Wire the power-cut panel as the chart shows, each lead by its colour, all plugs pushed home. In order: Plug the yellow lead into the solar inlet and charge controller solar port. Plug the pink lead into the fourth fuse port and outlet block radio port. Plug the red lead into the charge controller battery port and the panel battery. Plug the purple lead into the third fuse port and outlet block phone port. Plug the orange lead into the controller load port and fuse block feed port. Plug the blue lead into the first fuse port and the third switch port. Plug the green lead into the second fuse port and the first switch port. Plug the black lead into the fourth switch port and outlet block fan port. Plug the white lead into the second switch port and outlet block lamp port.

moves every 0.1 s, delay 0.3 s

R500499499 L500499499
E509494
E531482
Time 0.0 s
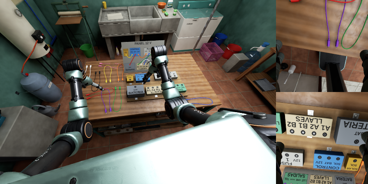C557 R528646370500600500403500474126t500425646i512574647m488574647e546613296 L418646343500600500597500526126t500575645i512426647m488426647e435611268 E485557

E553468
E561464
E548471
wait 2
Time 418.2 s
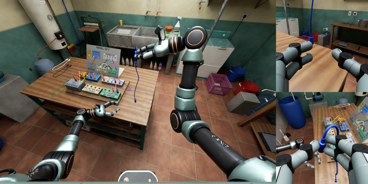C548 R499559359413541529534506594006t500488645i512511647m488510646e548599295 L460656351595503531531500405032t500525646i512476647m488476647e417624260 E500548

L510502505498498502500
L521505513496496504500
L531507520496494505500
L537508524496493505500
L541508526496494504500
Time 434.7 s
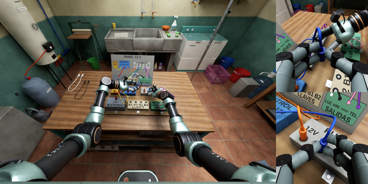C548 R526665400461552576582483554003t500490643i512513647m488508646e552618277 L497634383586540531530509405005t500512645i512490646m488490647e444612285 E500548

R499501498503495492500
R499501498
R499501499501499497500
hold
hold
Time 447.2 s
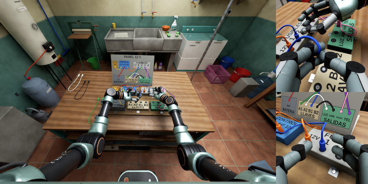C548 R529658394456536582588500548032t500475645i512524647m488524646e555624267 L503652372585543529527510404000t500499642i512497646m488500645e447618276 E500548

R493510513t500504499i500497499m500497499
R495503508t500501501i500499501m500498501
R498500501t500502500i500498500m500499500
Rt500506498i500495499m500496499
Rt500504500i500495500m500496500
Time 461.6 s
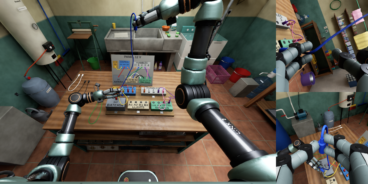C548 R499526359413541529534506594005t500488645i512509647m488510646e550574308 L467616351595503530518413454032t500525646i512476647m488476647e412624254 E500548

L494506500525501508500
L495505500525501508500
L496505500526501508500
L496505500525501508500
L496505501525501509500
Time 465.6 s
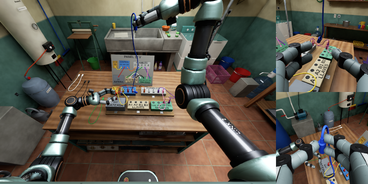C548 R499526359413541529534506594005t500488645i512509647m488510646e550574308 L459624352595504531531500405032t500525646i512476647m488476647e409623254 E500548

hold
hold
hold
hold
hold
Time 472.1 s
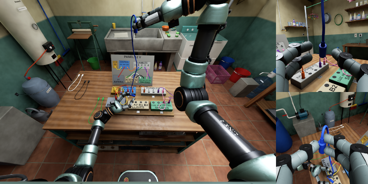C548 R499526352413541529534506594005t500488645i512509647m488510646e549577307 L487633356581474552556511418032t500525646i512476647m488476647e439631247 E500548

L504496501498500501500t500498500i500502500m500502500
L507493503496500501500t500496499m500504499
L506494502497500501500t500497500i500503500m500504500
Lt500495500i500505500m500506500
Li500505500m500505500
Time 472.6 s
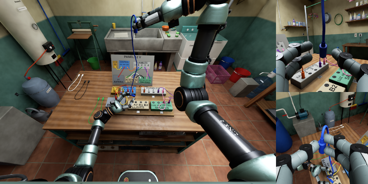C548 R499526352413541529534506594005t500488645i512509647m488510646e549577307 L488632356581475553556510418031t500524645i512477647m488477647e440631247 E500548

Lt500496500i500505500m500506500
Lt500495500i500505500m500506500
Lt500495500i500505500m500505500
Lt500495500i500505500m500506500
Lt500495500i500505500m500506500
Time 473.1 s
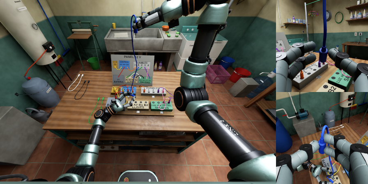C548 R499526352413541529534506594005t500488645i512509647m488510646e549577307 L489631357581477553556509418018t500519645i512483647m488484647e440631247 E500548

Lt500500501i500505500m500503500
Lt500501500i500502500m500500499
Lt500495498i500503499m500505498
Lt500490496i500504498m500507497
hold
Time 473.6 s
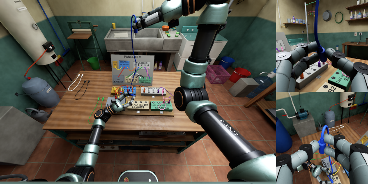C548 R499526352413541529534506594005t500488645i512509647m488510646e549577307 L489631357581477553556509418009t500514646i512488647m488489648e440631247 E500548

Li500505498
Lm500507498
hold
Lt500491496m500508497
Li500506498
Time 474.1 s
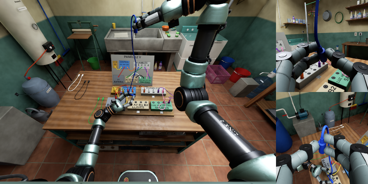C548 R499526352413541529534506594005t500488645i512509647m488510646e549577307 L489631357581477553556509418007t500513645i512489647m488489647e440631247 E500548

R501501500 L500498500t500489496i500507497m500510496
R506511508t500514494i500488495m500490496 L500493505500501500500t500485493i500511495m500513494
R512522518 L500488511500502501500t500484493i500512495m500514494
R517534529500501501500t500513494 L503482516500503503500i500512495m500515494
R519542535499503501500i500489495 L507478520501504505500t500483492i500512495
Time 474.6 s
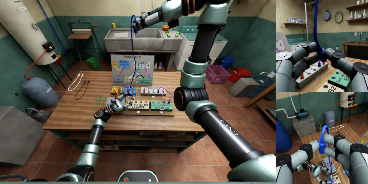C548 R499527353413540529534506594005t500488645i512509647m488510646e550578307 L489631357582477553556509418007t500513645i512489647m488489647e440631248 E500548

R519547536499506501500 L512477520501506507500
R519549536500508501500m500491496 L515476519501507510500i500512495m500515493
R517549533500510501500 L516478517500508512500
R515550532500513501500 L516477516499508514500t500482491i500513494m500516492
R515552530500515500500t500515493i500488494m500489496 L516479515498508516500
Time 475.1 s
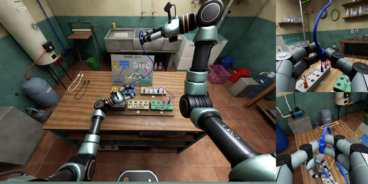C548 R508548370414540533539508592005t500487645i512509647m488510646e559590302 L492621367587484546548514413005t500512645i512490646m488489647e440627261 E500548

R514553529500516499500t500514494i500488495m500490496 L515482515498507517500
R514552527501517497500t500516493i500487494m500489496 L511484514497505517500m500516493
R513554524502518496500t500517492i500486494m500487495 L508484514497503518500
R514556521503521495500t500518491i500485493m500487494 L505485513496502519500
R514554518504522495500 L502486512496500518500
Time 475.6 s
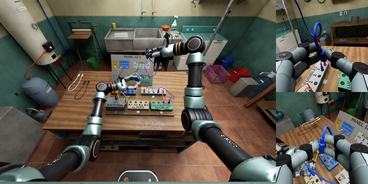C548 R517576388425540553561508579005t500487645i512509647m488510646e559603293 L501612376594510533531523408005t500512645i512490646m488490647e444617278 E500548

R512543513505519495500m500487494 L500488509497499514500
R509530507504515496500 L499491506498499510500
R504515502503509497500
Rt500516492i500487494m500489495
R500499499t500513494i500489495m500491496
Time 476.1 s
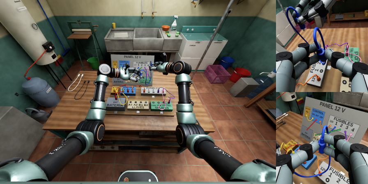C548 R525603399451541577584498554005t500488645i512509647m488510646e553615281 L503606382587539530522525406005t500512645i512490646m488490647e448608289 E500548

L500498499500500500500
hold
hold
R499498499
hold
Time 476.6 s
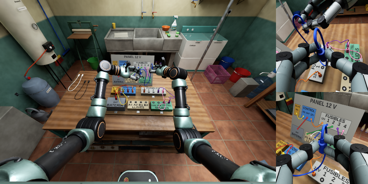C548 R526606399456541580587496550005t500488645i512509647m488510646e552616280 L502606383586541530522525406005t500512645i512490646m488490647e448607289 E500548

hold
hold
R498512499 L500508499
R498527500 L500517500
R497541501 L500525500
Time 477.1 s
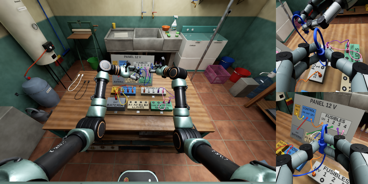C548 R525606399456541580587496550005t500488645i512509647m488510646e551615280 L502606383586541530522525406005t500512645i512490646m488490647e448607289 E500548

R497548501500500501500 L500529500
R497552499 L500532499
R499552498 L499532499
R501552496500501500500 L499533498
R502549496 L499531496
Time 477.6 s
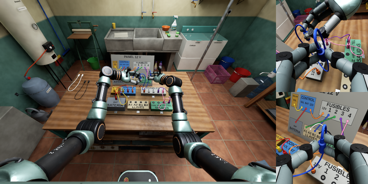C548 R524624400456540580587497550005t500488645i512509647m488510646e551618276 L503618384586541530522524405005t500512645i512490646m488490647e448609288 E500548

R502541495500501499500 L499525496
R502526496500502499500 L499516497500499501500
R501513497 L500508498
hold
R500499499
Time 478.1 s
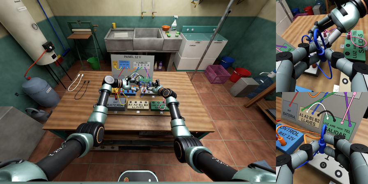C548 R525650399457541581587496549005t500488645i512509647m488510646e552621272 L502633383586541531522525406005t500512645i512490646m488490647e447611285 E500548

hold
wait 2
R500504499
R500510499499499500500
R500516500
R500518500
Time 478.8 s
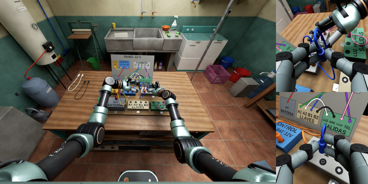C548 R525652399458541581588496548005t500488645i512509647m488510646e552621272 L502635383585542531522525406005t500512645i512490646m488490647e447612285 E500548

R500516499500500499500
R500511499
hold
R500500498
hold
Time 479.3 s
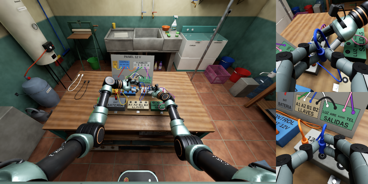C548 R525661399457542580587496548005t500488645i512509647m488510646e553619274 L502635383585542531522525406005t500512645i512490646m488490647e447612285 E500548

hold
R500499499
R500501499
R500503499
R500504499
R500504499500501500500
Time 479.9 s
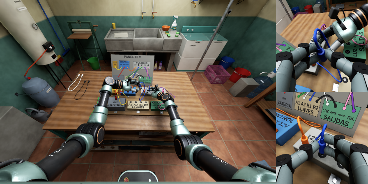C548 R525662399458542580587496548005t500488645i512509647m488510646e553619274 L502635383585542531522525406005t500512645i512490646m488490647e447612285 E500548

R500505498
R500507498t500514494i500488495
R500508498t500516493i500487494m500489496
R500510498t500517492i500485494m500488495
R500511497t500518491i500485493m500487495
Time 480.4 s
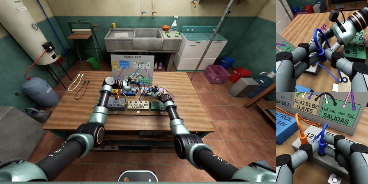C548 R525664400458542581588496547005t500488645i512509647m488510646e553619276 L502635383585542531522525406005t500512645i512490646m488490647e447612285 E500548

R500512497
R500514496
R500512497
hold
hold
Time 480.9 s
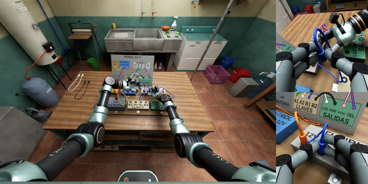C548 R525666401458541581588496547004t500488645i512509647m488510646e553618277 L502635383585542531522525406005t500512645i512490646m488490647e447612286 E500548

hold
R500505498499500500500m500488495 L501503502500501499500
R500500498t500511495i500492496m500494497 L502506504
R500499499500500500500t500499499i500503499m500504500 L503508506500501500500
Rt500492501i500510500m500510501 L504508506500502500500
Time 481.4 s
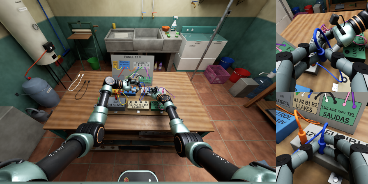C548 R525666401458541581588496547004t500488645i512509647m488510646e553618278 L502635384585542531522525406005t500512645i512490646m488490647e447612286 E500548

Rt500491501i500511500m500511501 L504510504500502499500
R501498497t500491501i500511500m500509501 L503510503
R505490488t500496500i500505500m500504500 L502511501
R511480477501499501500t500499500i500501500m500501500 L502511500501501500500
R513467471t500501500 L502511497
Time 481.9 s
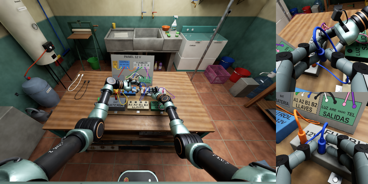C548 R525666400458541581588496547017t500482645i512516646m488517646e553619276 L504639386587541528520524405005t500512645i512490646m488490647e447607290 E500548

R513456472 L501510495
R516452477500500500500 L501511494
R522453481499501500500t500497500i500503500m500503500 L500511493
R533461479t500496500i500504500 L500510491499501500500
R542472472499501500500m500503500 L501509489
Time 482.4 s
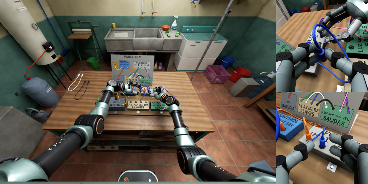C548 R530654390458540581588496548025t500479646i512520646m488521646e555626262 L505646386587540528519525405005t500512645i512490646m488490647e447605292 E500548

R544478463498500499500 L501506488
R539479457497499499500 L500504486
R529479451496496498500 L499502485
R518481447495493497500 L498502485
R506484444494490497500 L497501485
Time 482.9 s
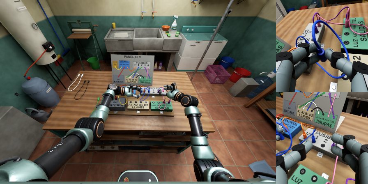C548 R548636375459543581588496546032t500475646i512524646m488523646e573629250 L505652382588540526518524405005t500512645i512490646m488490647e447608289 E500548

R497487443492489498500 L497500486500499501500
R493490452492490498500 L497499488
R492494465494492498500 L498498491
R494497482496495499500 L498499495
R497499493
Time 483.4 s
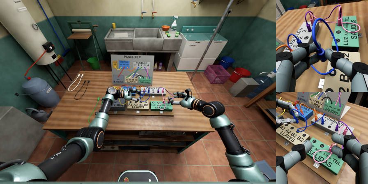C548 R555627345451554568581499559032t500475646i512524646m488524646e608615230 L504653375587541527518524405005t500512645i512490646m488490647e447617279 E500548

hold
hold
hold
hold
L499503497500500502500
